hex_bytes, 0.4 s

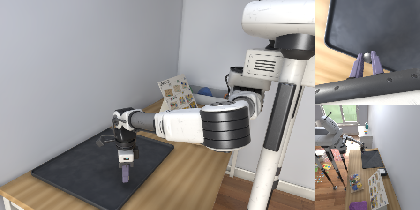R -90 494 656, 0 100 0, -19 0 98, 19. Base. Camera 553, 2 32 95, 100 -5 0

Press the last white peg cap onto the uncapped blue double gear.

7E981B709800800800FFB800800800
